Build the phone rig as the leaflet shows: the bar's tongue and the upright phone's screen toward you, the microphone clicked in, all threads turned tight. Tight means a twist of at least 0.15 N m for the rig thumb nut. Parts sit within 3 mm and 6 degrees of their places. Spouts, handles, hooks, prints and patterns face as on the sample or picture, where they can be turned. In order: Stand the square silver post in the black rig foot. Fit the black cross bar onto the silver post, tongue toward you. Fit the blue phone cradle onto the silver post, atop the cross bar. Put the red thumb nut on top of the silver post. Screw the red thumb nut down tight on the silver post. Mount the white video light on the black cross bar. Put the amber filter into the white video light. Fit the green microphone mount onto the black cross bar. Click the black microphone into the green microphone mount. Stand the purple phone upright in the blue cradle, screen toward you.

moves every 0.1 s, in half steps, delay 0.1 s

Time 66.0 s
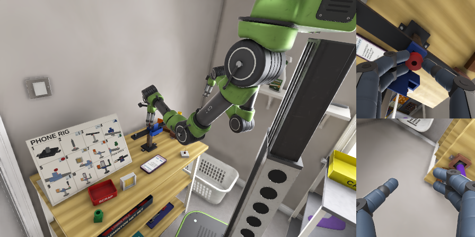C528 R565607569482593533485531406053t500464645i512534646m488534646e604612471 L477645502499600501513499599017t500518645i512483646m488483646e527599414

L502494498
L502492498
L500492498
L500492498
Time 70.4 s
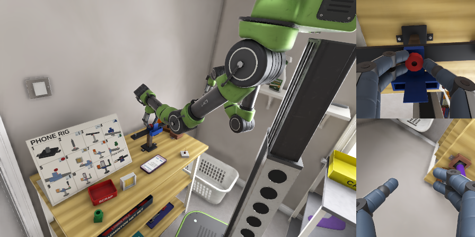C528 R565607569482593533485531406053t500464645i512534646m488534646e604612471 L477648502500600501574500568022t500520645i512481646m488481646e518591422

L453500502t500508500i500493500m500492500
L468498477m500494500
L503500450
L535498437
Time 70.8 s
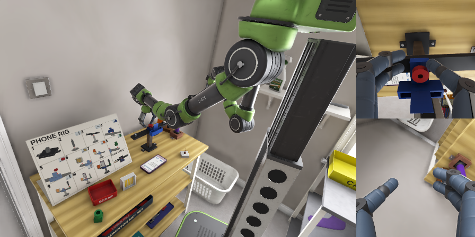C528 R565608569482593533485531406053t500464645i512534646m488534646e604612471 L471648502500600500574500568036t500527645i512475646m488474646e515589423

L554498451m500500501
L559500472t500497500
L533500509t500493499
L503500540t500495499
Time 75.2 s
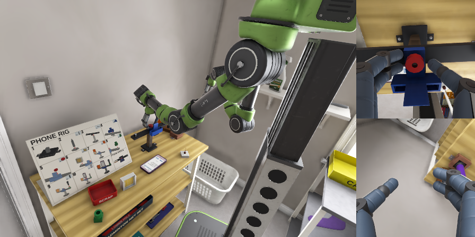C528 R565607569482593533485531406053t500464645i512534646m488534646e604612471 L476649502500600500574500568037t500528646i512473647m488473647e517590424

L471496474
L508498447500500500500
L539498438
L556498456
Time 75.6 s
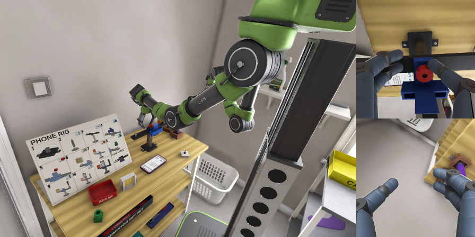C528 R565608569482593533485531406053t500464645i512534646m488534646e604612471 L471649500500600500574500567037t500528646i512473647m488473647e515590423

L555500479
L523500519t500493499
L491498549
L459500553t500499500
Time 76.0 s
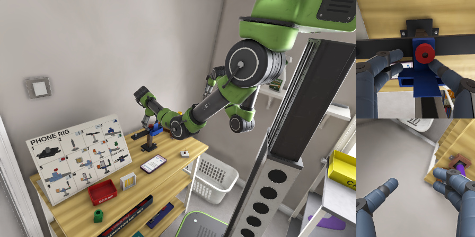C528 R565607569481592533485531406053t500464645i512534646m488534646e604612471 L478649497500600500574500567037t500528646i512473647m488473647e520594420

L445498537t500501500
L459498499
L484496465
L522498442
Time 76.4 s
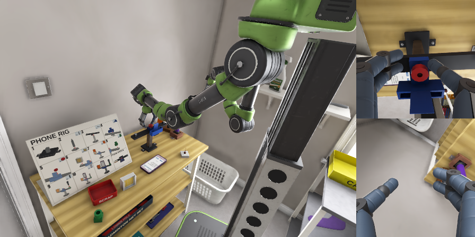C528 R565608569482593533485531406053t500464645i512534646m488534646e604612471 L471649503500600500574500567038t500528646i512473647m488473647e515588424

L550498439
L556500465
L544502496498500500500t500494499
L510500533t500494499
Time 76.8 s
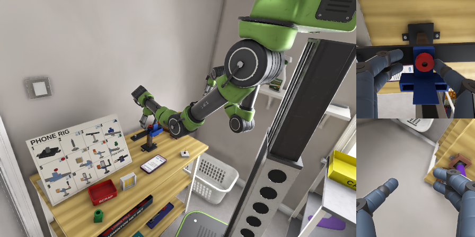C528 R565607569482593533485531406053t500464645i512534646m488534646e604612471 L477649496500600501574500567040t500531646i512473647m488473647e521595417

L476500555t500498500
L452498548
L446498525t500501500
L468496485
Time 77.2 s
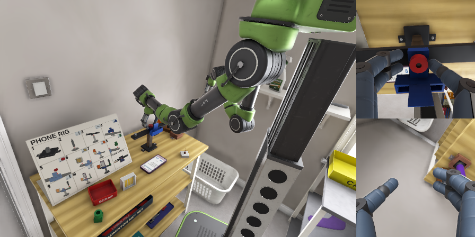C528 R565608569482593533485531406053t500464645i512534646m488534646e604612471 L474649503500600500574500567037t500527646i512473647m488473647e515588425

L499496451
L535498439
L555500446
L554502477
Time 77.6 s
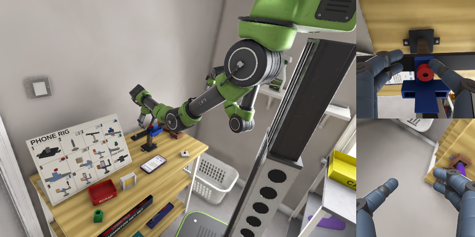C528 R565608569482593533485531406053t500464645i512534646m488534646e604612471 L472649499499600501574500568041t500531646i512473647m488473647e517591421

L533500511t500493499
L496498544
L464498558t500499500
L448498541
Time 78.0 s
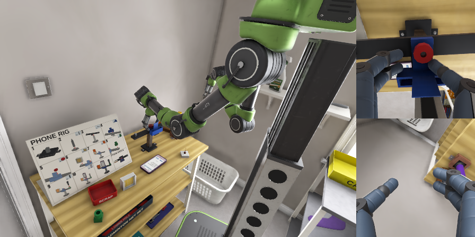C528 R565607569482592533485531406053t500464645i512534646m488534646e604612471 L478649499499600500574500567037t500528645i512473647m488473647e519592422

L451498509
L481498470
L513498442
L544498441
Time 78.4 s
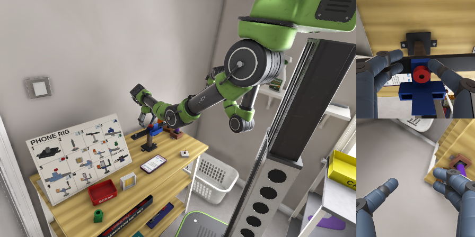C528 R565608569482593533485531406053t500464645i512534646m488534646e604612471 L471649502500600500574500567038t500528645i512473647m488473647e515588424

L558498458
L547502489t500494499
L518500527t500493499
L481500552t500498500
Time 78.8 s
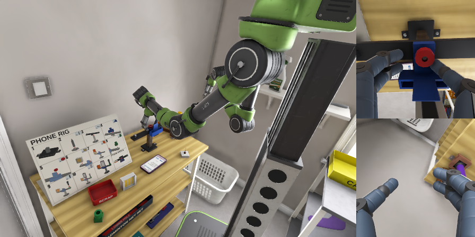C528 R565607569482593533485531406053t500464645i512534646m488534646e604612471 L478649496499600500574500568039t500529646i512473647m488473647e521595417

L453498554
L447498529t500501500
L459498493
L494498456
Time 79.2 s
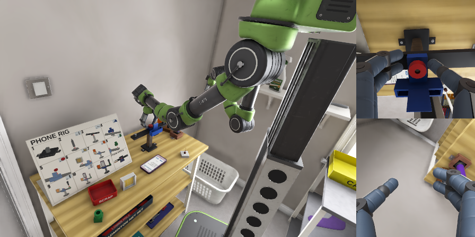C528 R565608569482593533485531406053t500464645i512534646m488534646e604612471 L472649503500600500574500567037t500528646i512473647m488473647e515588425

L528498436
L553498447
L558500468
L534500506t500493499
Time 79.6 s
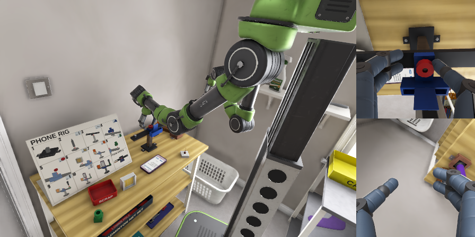C528 R565607569482593533485531406053t500464645i512534646m488534646e604612471 L476649496500600500574500568043t500533646i512473647m488473647e520595418

L507498539
L493498543
Lt500500501
Lt500501500
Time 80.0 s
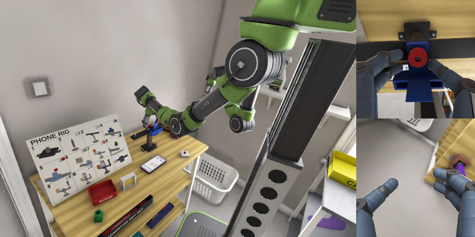C528 R565607569482593533485531406053t500464645i512534646m488534646e604612471 L477649500500600500574500567037t500527645i512473647m488473647e519592422

L500498502
hold
hold
hold
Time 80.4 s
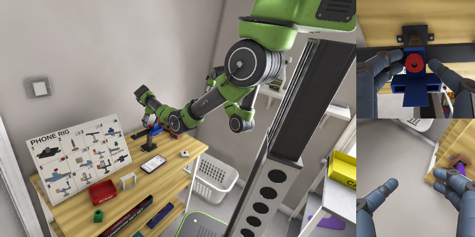C528 R565607569482593533485531406053t500464645i512534646m488534646e604612471 L477649501500600500574500567038t500528645i512473647m488473647e519592422

hold
hold
L478498509
L457496516
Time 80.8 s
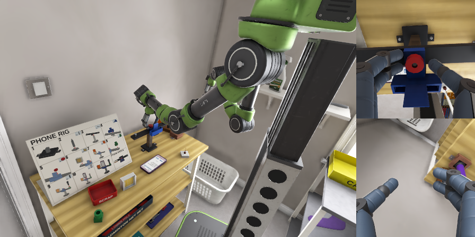C528 R565608569482593533485531406053t500464645i512534646m488534646e604612471 L477649502500600500574500567038t500528645i512473647m488473647e518591422

L453496501
L469498474
L506500447
L539498438
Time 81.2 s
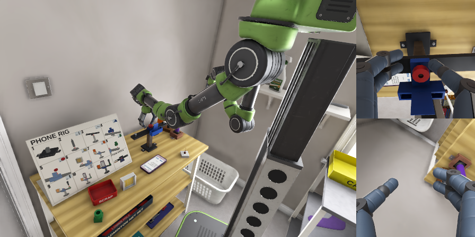C528 R565608569482593533485531406053t500464645i512534646m488534646e604612471 L471649502500600500574500567038t500529645i512473647m488473647e515589423

L557498454t500499500
L555500479
L525500519t500493500
L491500549t500497500
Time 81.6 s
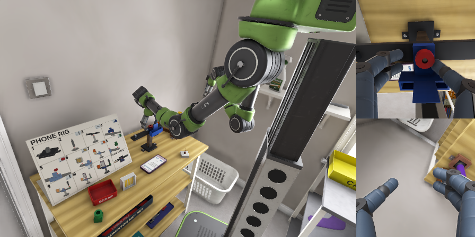C528 R565607569482593533485531406053t500464645i512534646m488534646e604612471 L477649496499600500574500568040t500530646i512473647m488473647e521595418

L459500555t500499500
L443498538
L457498500t500501500
L483496463
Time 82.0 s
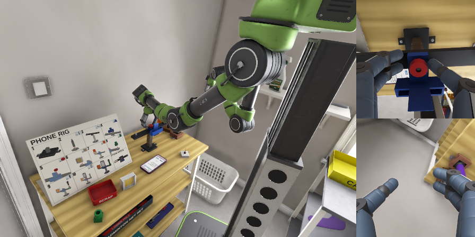C528 R565608569482593533485531406053t500464645i512534646m488534646e604612471 L474650503500600500574500567037t500527646i512473647m488473647e516589424

L523498441
L550498439
L556500467
L544500496t500493499
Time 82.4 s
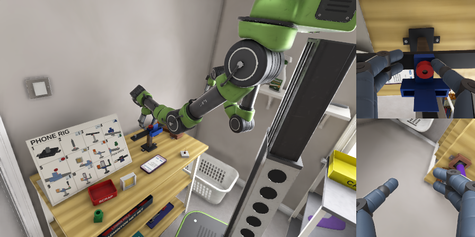C528 R565607569482593533485531406053t500464645i512534646m488534646e604612471 L474649498500600501574500568043t500534647i512473647m488473647e518593420

L510498535t500494499
L476500555t500498500
L452500548
L446498525t500501500
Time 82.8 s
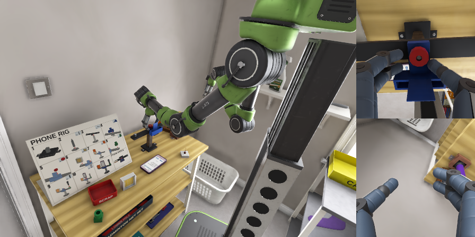C528 R565607569482593533485531406053t500464645i512534646m488534646e604612471 L476649501500600500574500567037t500527646i512473647m488473647e517590423

L467498483
L499496451
L535498439
L557498446
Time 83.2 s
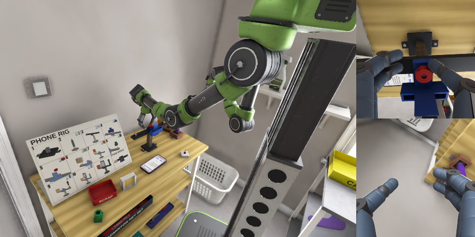C528 R565608569482593533485531406053t500464645i512534646m488534646e604612471 L471649501500600500574500567038t500528646i512473647m488473647e515589423

L554500477t500496499
L531500511t500493499
L494498545
L462500558t500499500
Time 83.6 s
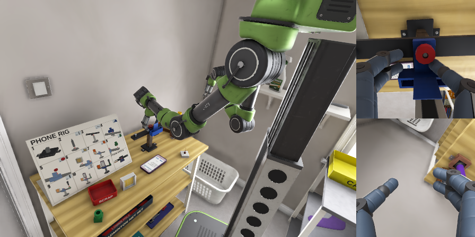C528 R565607569482592533485531406053t500464645i512534646m488534646e604612471 L478649497499600500574500567038t500528645i512473647m488473647e520594419

L448498541
L451498509t500501500
L481498470
L513498442
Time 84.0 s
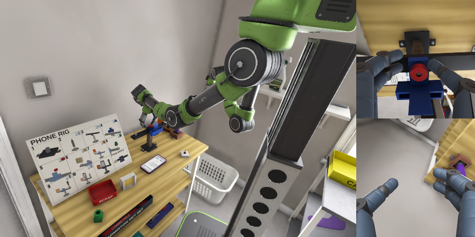C528 R565608569482593533485531406053t500464645i512534646m488534646e604612471 L471650503500600500574500567037t500528645i512473647m488473647e514588425

L546498440
L560498456
L547502491t500494499
L518500527t500493499
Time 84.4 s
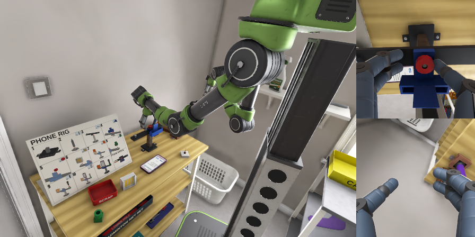C528 R565607569482593533485531406053t500464645i512534646m488534646e604612471 L476649496500600500574500567043t500533646i512473647m488473647e520594418

L481500552t500497500
L453500554t500499500
L447498529t500501500
L459496493
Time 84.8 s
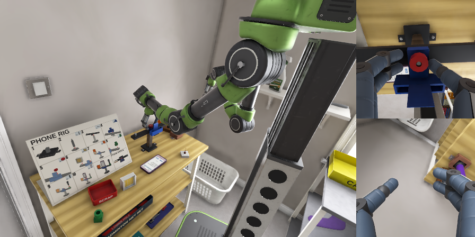C528 R565607569482593533485531406053t500464645i512534646m488534646e604612471 L474650502500600500574500567037t500527645i512473647m488473647e516588425

L494496456
L528498436
L553500445
L558502468
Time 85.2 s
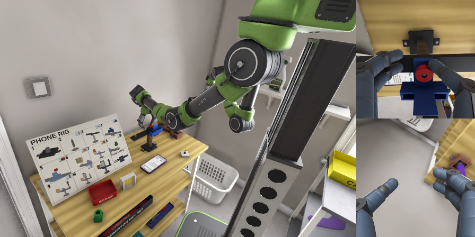C528 R565607569482593533485531406053t500464645i512534646m488534646e604612471 L473649498500600501574500568043t500533646i512473647m488473647e518593419

L534500506t500493499
L509498539t500494500
L493498543t500498500
hold
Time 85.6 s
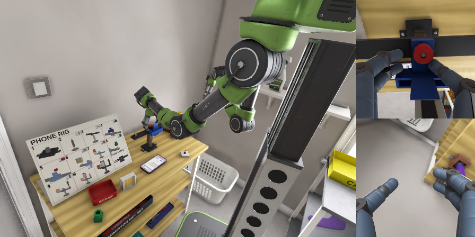C528 R565607569482592533485531406053t500464645i512534646m488534646e604612471 L478650499499600500574500568037t500527646i512473647m488473647e520593421

Lt500501500
Lt500501500
L502498498
hold
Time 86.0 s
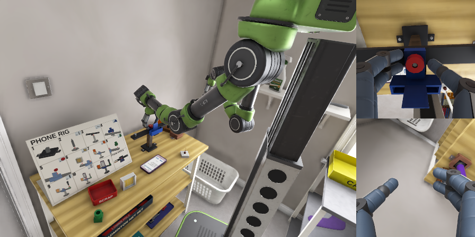C528 R565608569482593533485531406053t500464645i512534646m488534646e604612471 L477650502500600500574500567037t500527646i512473647m488473647e519592422

hold
L476498512
L457498518
L451496503
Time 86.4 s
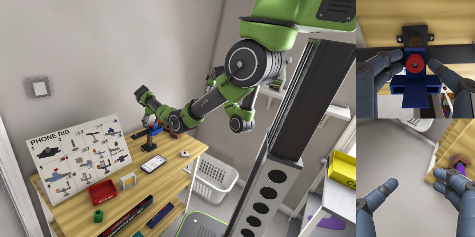C528 R565607569482593533485531406053t500464645i512534646m488534646e604612471 L477650502500600500574500567037t500528646i512473647m488473647e518591423

L468498477
L501498451
L533498437
L554498451
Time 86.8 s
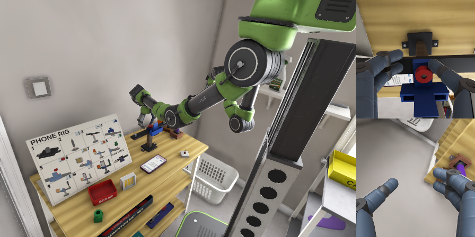C528 R565608569482593533485531406053t500464645i512534646m488534646e604612471 L471649500500600500574500567039t500529646i512473647m488473647e516591421

L557500472
L533500509t500493499
L503498540t500495499
L469500554t500499500
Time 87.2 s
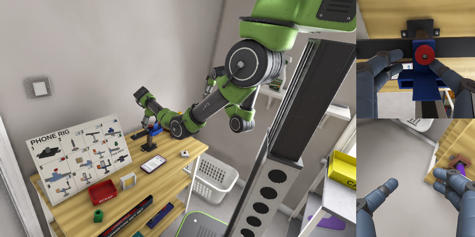C528 R565607569482592533485531406053t500464645i512534646m488534646e604612471 L478649496499600500574500567038t500529646i512473647m488473647e521595418

L450498549
L451498517
L469496480
L503498450502500500500
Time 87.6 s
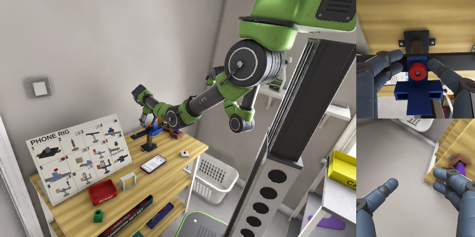C528 R565608569482593533485531406053t500464645i512534646m488534646e604612471 L472650504500600500574500567037t500528646i512473647m488473647e514587425

L535498437
L554500449
L555502473t500497499
L532500507t500493499
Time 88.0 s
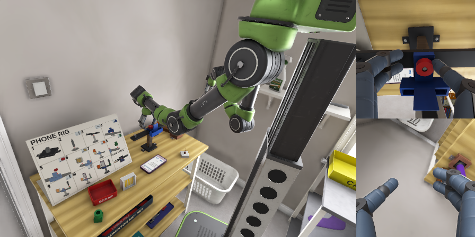C528 R565607569482593533485531406053t500464645i512534646m488534646e604612471 L476649497500600501574499568043t500533646i512473647m488473647e520595418

L507498539t500495499
L493498541t500498500
L492498528t500501500
Lt500501500
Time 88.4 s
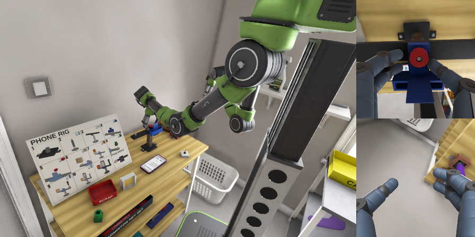C528 R565607569482593533485531406053t500464645i512534646m488534646e604612471 L478650500500600500574500567036t500527645i512473647m488473647e519593421

hold
hold
hold
L502498498t500496500i500505500m500505500
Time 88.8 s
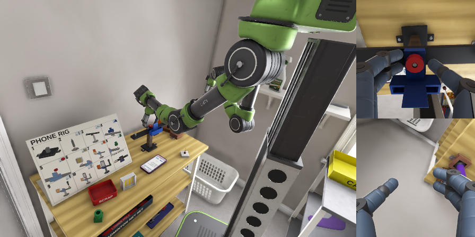C528 R565607569482593533485531406053t500464645i512534646m488534646e604612471 L477649502500600500574500567037t500528645i512473647m488473647e519592422

Lt500488500i500513500m500513500
Lt500488500i500513500m500513500
L502496498500502500500t500497499i500504499m500503499
Lt500488495i500511495m500509496
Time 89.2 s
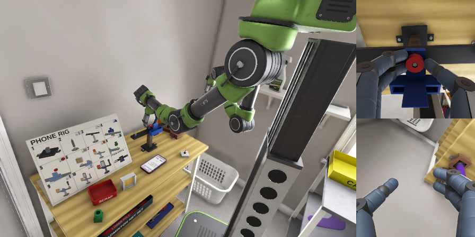C528 R565607569482593533485531406053t500464645i512534646m488534646e604612471 L477649502500600500574500567022t500520646i512480648m488482648e519592422

L502498498500506500500t500477489i500520491m500518492
L502496498500514500500t500470484i500525488m500524489
L502496498500524500500t500472485m500523490
L503496497500534500500t500472485i500527488m500523490
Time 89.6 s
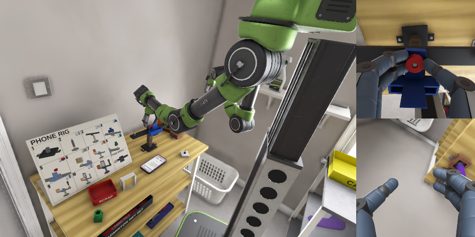C528 R565607569482593533485531406053t500464645i512534646m488534646e604612471 L477650502500600500576500565019t500518644i512480647m488483646e518591423

L502496498502538500500
L502496498502534500500
L502498498500490500500i500530487
hold
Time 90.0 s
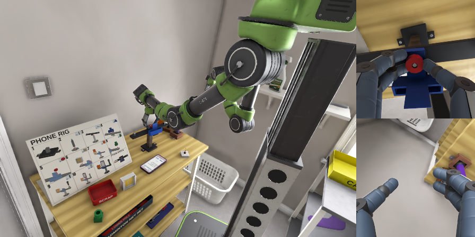C528 R565607569482593533485531406053t500464645i512534646m488534646e604612471 L477650502499600500585501552020t500518644i512478648m488483646e517589425

hold
hold
hold
hold
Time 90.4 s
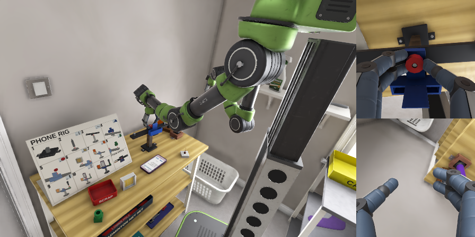C528 R565607569482593533485531406053t500464645i512534646m488534646e604612471 L477650502499600499580502560019t500518644i512479648m488483646e518590424

hold
hold
hold
Lt500473487i500529486
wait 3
L503496495503512497500
L503494495503522495500
L503494497503522495500
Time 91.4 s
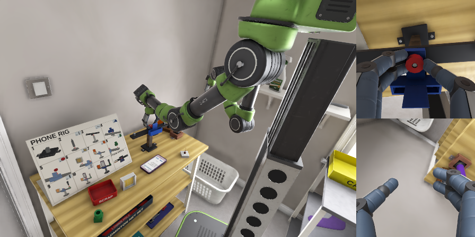C528 R565607569482593533485531406053t500464645i512534646m488534646e604612471 L477650501499600499582501558019t500518644i512479648m488483646e518590424

hold
L503494497
Li500531485m500522490
L503494497502504500500
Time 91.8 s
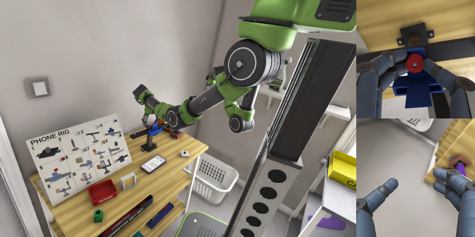C528 R565607569482593533485531406053t500464645i512534646m488534646e604612471 L477650501500600500586500552020t500518644i512478648m488483646e517589425

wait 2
L502492498502502500500t500486494i500517494m500511496
L502490498502498500500t500501500i500501500m500501500
L500490498502486500500t500501500i500498500m500499500
L499490496502474500500t500502500i500497500m500498500
L499494494502460500500t500503500i500495500m500497499
